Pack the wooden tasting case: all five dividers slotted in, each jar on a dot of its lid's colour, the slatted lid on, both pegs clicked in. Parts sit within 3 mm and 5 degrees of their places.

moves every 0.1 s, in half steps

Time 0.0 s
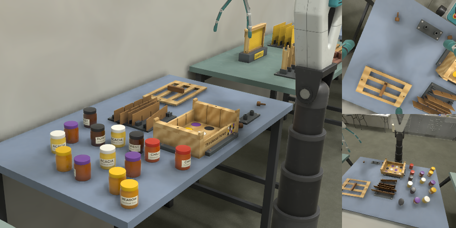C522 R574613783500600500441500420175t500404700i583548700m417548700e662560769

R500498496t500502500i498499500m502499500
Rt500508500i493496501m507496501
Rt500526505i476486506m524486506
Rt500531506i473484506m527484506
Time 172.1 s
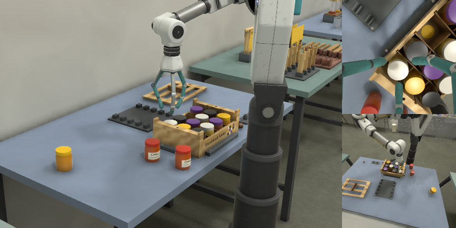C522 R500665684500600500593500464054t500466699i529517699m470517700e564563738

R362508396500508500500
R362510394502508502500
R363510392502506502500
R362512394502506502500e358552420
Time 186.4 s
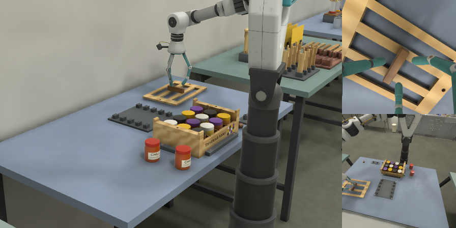C522 R511684816500600499553501585055t500466699i530517700m470517700e577576763

hold
hold
hold
hold
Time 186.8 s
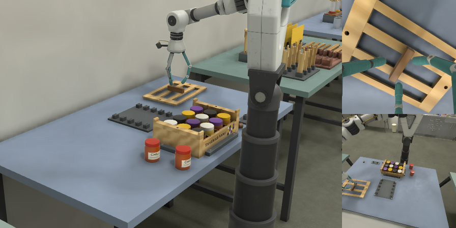C522 R509681812500600501553499585055t500466699i530517700m470517700e578576762

hold
hold
hold
hold
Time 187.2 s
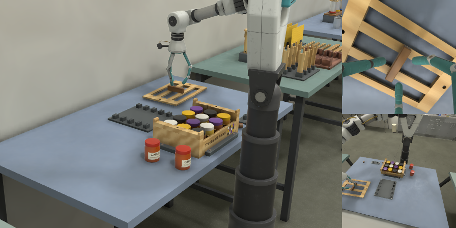C522 R510682814500600500553500585055t500466699i530517700m470517700e577577763

hold
R500506496t500501500i498499500m502500499 B500500500
R502520496t500503500i495498499m505497499
R502536496t500509498i489494497m512493497
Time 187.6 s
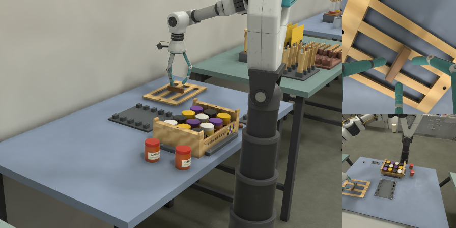C522 R510683814500600500553500585051t500467699i528516699m472516699e576577763

R502542498t500501500i501500500m500500501
R502538496t500497501i504502501m496503501
R500528496
R502514496
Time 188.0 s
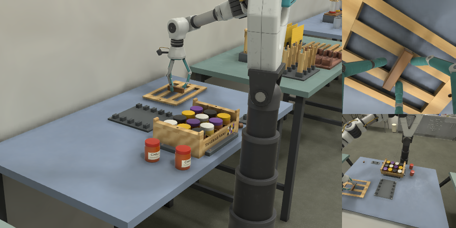C522 R510690814500600500553500585051t500468700i528516699m473516700e573581761

hold
hold
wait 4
R502494494
hold
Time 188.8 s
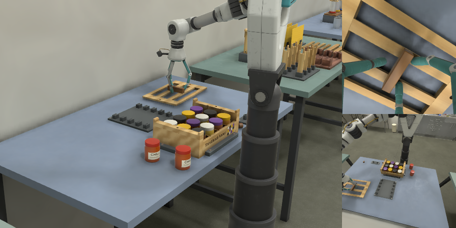C522 R510691814500600500553500585052t500467700i528516699m472516700e573582761

hold
hold
hold
Rt500504501i494497500m506496500
Rt500505501
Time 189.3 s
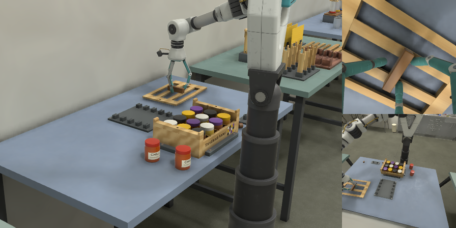C522 R510691814500600500553500585046t500469700i525514699m475515700e574581761

Rt500506500i494497500m507496500
Rt500507500i494496500m506496500
Rt500507500m505497500
Rt500507500
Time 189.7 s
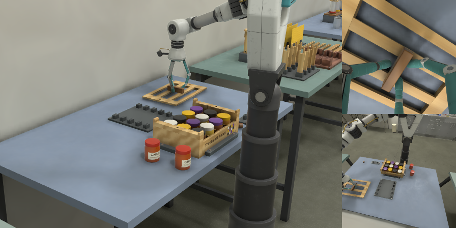C522 R510691814500600500553500585029t500478700i518510699m482510700e574581761

Rt500508499
Rt500508499
Rt500508499
Rt500507499i499499500
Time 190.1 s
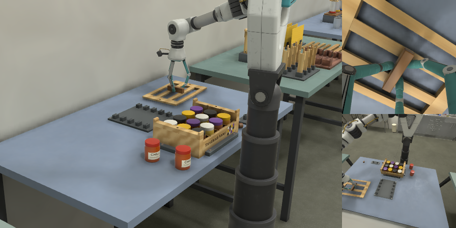C522 R510691814500600500553500585026t500484700i518512700m483512700e574581761

Ri498497501m500497500
Ri498495500m501495499
Ri497493500m501494499
Ri498492498m501492498
R502486496i498492497m502492498
R502470496
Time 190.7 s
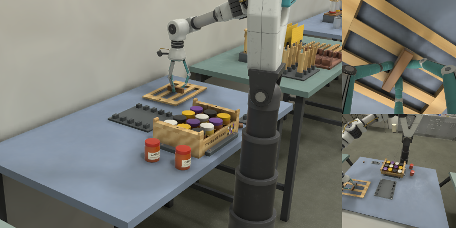C522 R510691814500600500553500585025t500483701i517509700m482509699e574581761

R502446498
R502424496
R502408498
R500400496
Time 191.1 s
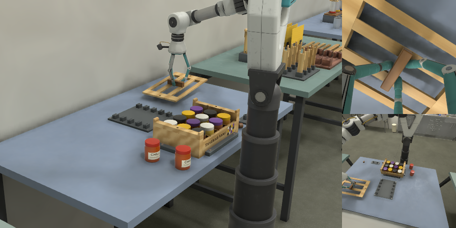C522 R510681814500600500553500585025t500482701i517509699m482508699e578576763

R501400490
R504402476
R508416449
R515434413498502500500
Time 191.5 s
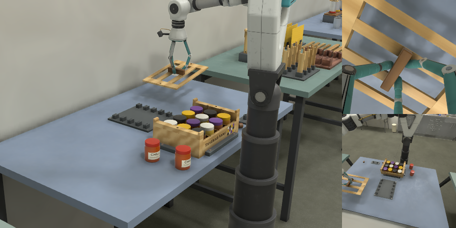C522 R510666812500600500553500585025t500482701i517509699m482508699e585568766

R520458377
R524476354
R525488340500502500500
R526492336
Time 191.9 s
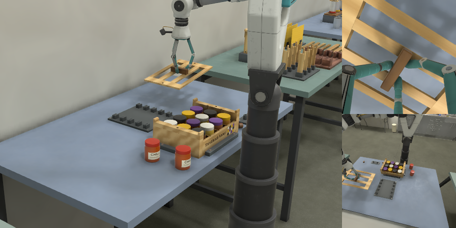C522 R514661790500600501554500584025t500482701i517509699m482508699e597564767

R526494334498502500500
R526494334498502500500
R526494336
R526496336498502500500
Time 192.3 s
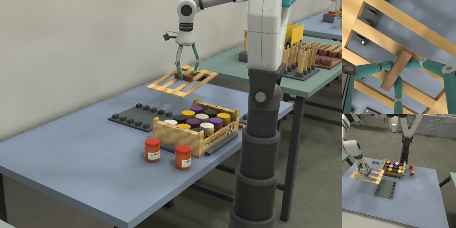C522 R518661764500600501555499584025t500482701i517509699m482508699e604562766

R526496336
R526496336498502500500
R526494336e476510500
R526496336498502498500
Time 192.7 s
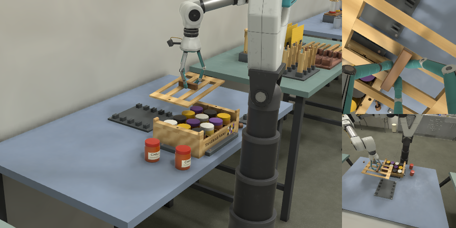C522 R522661737499600501555500583025t500482701i517509699m482508699e602563766

R526494336
R526496336498504500500
R526496338
R525496342
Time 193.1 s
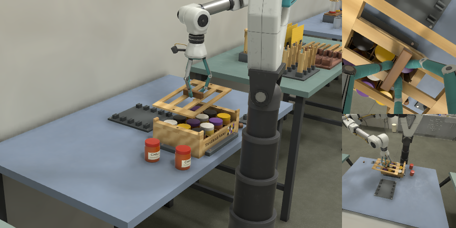C522 R526660710500600500557500582025t500482701i517509699m482508699e592569766

R521500365
R514512403
R509516443
R506514474
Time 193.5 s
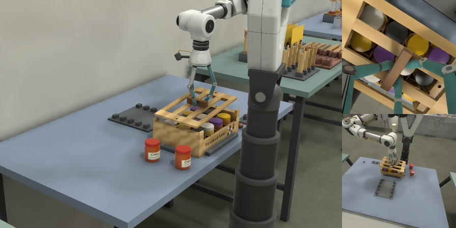C522 R529662692500600500557500582025t500482701i517509699m482508699e580578763

hold
hold
hold
hold
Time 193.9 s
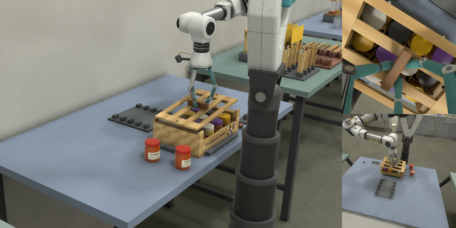C522 R529663691500600499557501582025t500482701i517509699m482508699e580578763

hold
hold
R500498498
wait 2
R502502500496500502500
R504504500492500503500
R506506502487500507500
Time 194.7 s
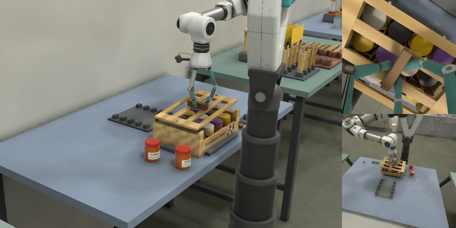C522 R529664691499600498557502582025t500482701i517509699m482508699e582578763

R506504502485500507500
R506502502
R504500500494500503500
hold
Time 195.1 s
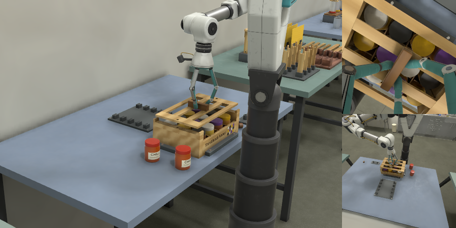C522 R530664692496600491557509582025t500482701i517509699m482508699e588575764

hold
R500496496
hold
hold
R500502496
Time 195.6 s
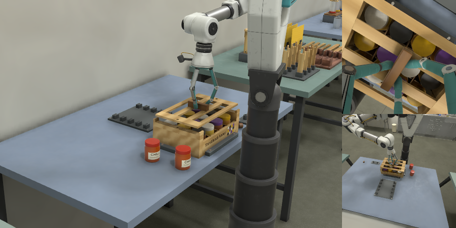C522 R530664692496599491557510582025t500482701i517509699m482508699e589575764

R500510496
R500514496
R500516496
R502516498
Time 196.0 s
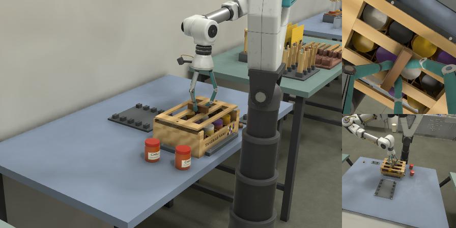C522 R530667691496599491557510582025t500482701i517509699m482508699e589576764

R502516498
R502516498
R500514496
R500510496
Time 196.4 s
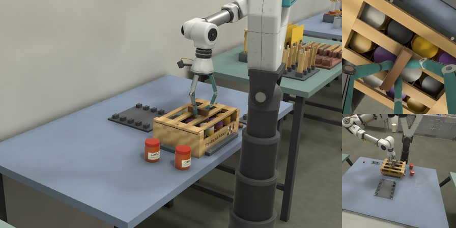C522 R530670692496599491557510582025t500482701i517509699m482508699e589577764

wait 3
Rt500504499i500501500m500501500
Rt500501500i500500501m500500501
R500496498t500499500i501500500m499500500
R500494498t500498500i502500500m498500500
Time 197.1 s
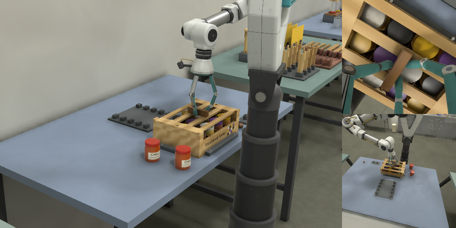C522 R530670692496599491557510582027t500481702i517510699m482510699e589578764

Rt500497499i503500499m497500499e502486504
R500490496t500497500i503501500m497501500
R502480496t500490499i507504500m493504500
R502464498i508505500m493505500
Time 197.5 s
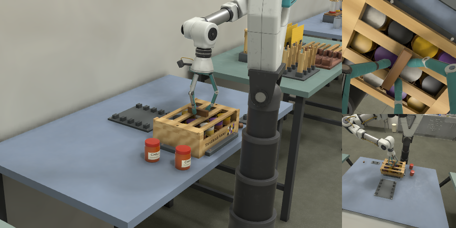C522 R530669692496599491557510582040t500473701i523513699m476512699e588576764

R503448512496508504500t500495498i506504500
R506442529491520511500t500500499i501501500m499502500
R511464557480538520500i498499501m502500501
R515492582471554530500t500501500m502499500
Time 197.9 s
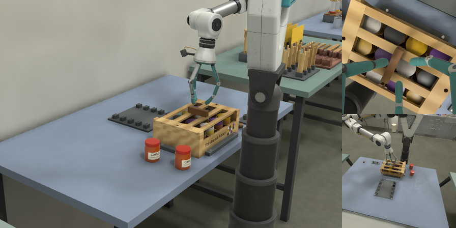C522 R530661697488598485566519573046t500471699i526514700m474515700e598569766

R518516600469564538500m502499500
R515526604472568542500i499500500
R513524587479556538500
R509516561486542529500
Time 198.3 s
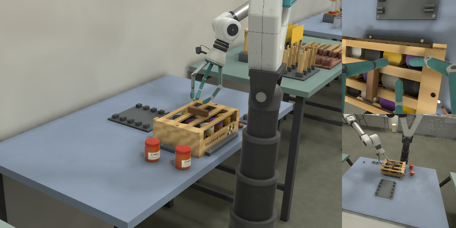C522 R531665713461590479579544542044t500472699i525514700m475514699e623552762

R505508533492524519500
hold
hold
hold
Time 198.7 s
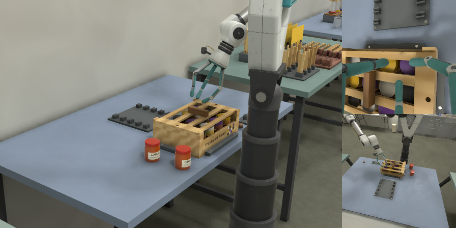C522 R531665716454587481579550534044t500472699i525514700m475514699e628548760

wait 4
R499500492
hold
hold
hold
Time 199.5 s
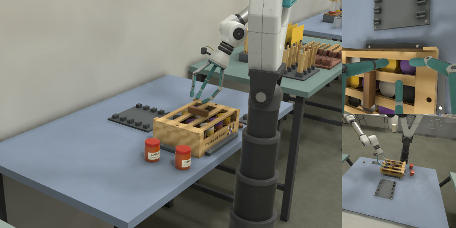C522 R530666716454587481579550535044t500472699i525514700m475514699e627549760

hold
B498500495
B491499482
B481499464
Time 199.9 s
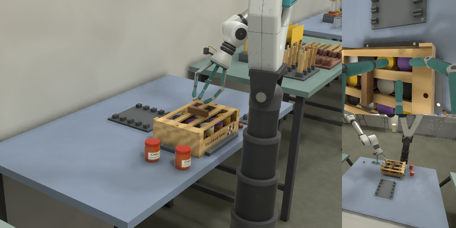C522 R535666717454587482581550532044t500472699i525514700m475514699e631549759

R506496495500500500500 B473498448
B468498438
B468498437
B471499444
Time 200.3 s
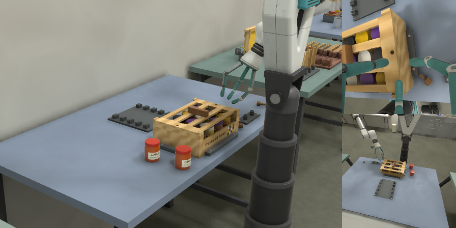C522 R564666718451587490585550518044t500472699i525514700m475514699e664548744

B479499459
B489500478
hold
hold
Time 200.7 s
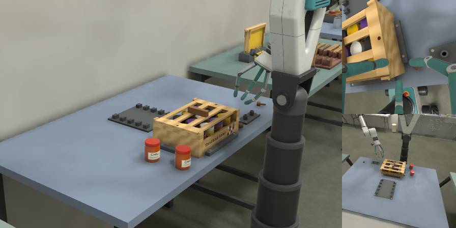C522 R573665717451587493586550513044t500472699i525514700m475514699e678549735

hold
R501498494
hold
hold
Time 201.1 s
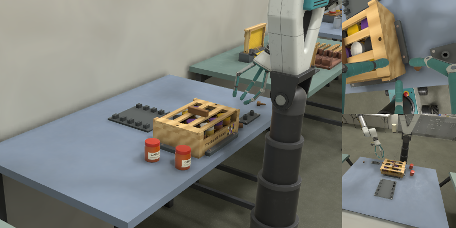C522 R573665717451587493586550513044t500472699i525514700m475514699e678549735

R500512498t500501500i498499500
R500526496t500502500i497498499m502499500
R500546496t500507498i490494497m509495498
R501556494t500501500i498499500m501499500
